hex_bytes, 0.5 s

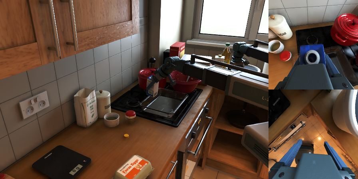R 696 593 1423, 0 100 0, 97 0 25, 80. L 98 538 1215, -42 77 48, 64 -12 76, 54. Camera 718, 0 42 91, 100 1 0

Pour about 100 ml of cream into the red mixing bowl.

8008008008008008000008E6DA76E55CFAA65F55E3
